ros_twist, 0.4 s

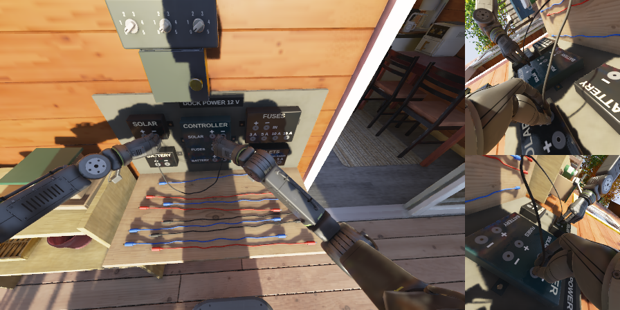R 598 2 248, 97 0 -24, 0 100 0, 1, tips 14 31 104, 18 43 105, 2 46 105, -8 33 55, -18 33 50. L 607 247 259, 97 0 -24, 0 100 0, 4, tips 7 -26 106, 18 -48 106, 4 -38 101, -8 -34 54, -19 -34 48. Base. Camera 127 -4 655, 70 -4 -71, -6 -100 0

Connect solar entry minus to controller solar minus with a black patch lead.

right_twist: {linear: {x: -0.001, y: 0.000, z: 0.000}, angular: {x: 0.01, y: -0.01, z: 0.01}}
right_gripper: {position: 0.000}
right_thumb: {thumb_x: 0.000, thumb_y: 0.000, thumb_z: 0.000}
right_index: {index_x: -0.005, index_y: 0.030, index_z: 0.006}
right_middle: {middle_x: 0.000, middle_y: 0.000, middle_z: 0.000}
right_ring: {ring_x: 0.000, ring_y: 0.000, ring_z: 0.000}
right_little: {little_x: 0.000, little_y: 0.000, little_z: 0.000}
left_twist: {linear: {x: -0.001, y: 0.000, z: 0.001}, angular: {x: 0.00, y: 0.00, z: 0.00}}
left_gripper: {position: 0.000}
left_thumb: {thumb_x: 0.007, thumb_y: -0.017, thumb_z: -0.004}
left_index: {index_x: 0.001, index_y: -0.004, index_z: 0.002}
left_middle: {middle_x: 0.000, middle_y: 0.004, middle_z: -0.002}
left_ring: {ring_x: 0.000, ring_y: 0.000, ring_z: 0.000}
left_little: {little_x: 0.000, little_y: 0.000, little_z: 0.000}
cmd_vel: {linear: {x: 0.000, y: 0.000}, angular: {z: 0.000}}
